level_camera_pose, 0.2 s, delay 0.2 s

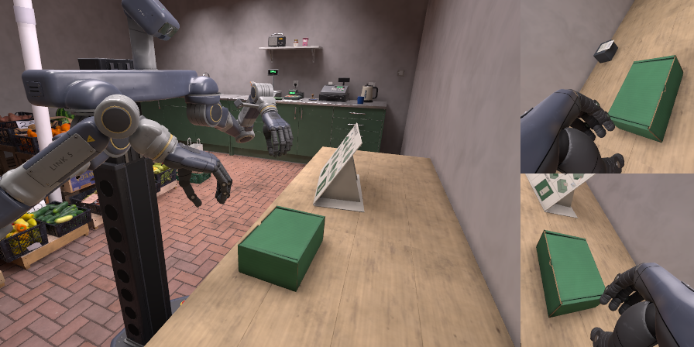R -110 261 558, 16 99 7, 91 -17 37, 30, tips 15 24 124, 21 69 125, 4 69 125, -12 70 122, -27 72 109. L 48 262 924, 7 98 -17, -36 18 91, 30, tips 15 -24 124, 21 -70 125, 4 -69 125, -13 -70 122, -28 -72 110. Base. Camera 503, 0 34 94, 100 -1 0
R472565390516599507591483537030t500500500i500500500m500500500r500500500l500500500 L512565481507598483464518591030t500500500i500500500m500500500r500500500l500500500 B500500500

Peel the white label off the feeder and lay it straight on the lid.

R485568375521598506594478528024t500503500i500496500m500497500r500497500l500497500 L512566481507598483464518592030i500500499
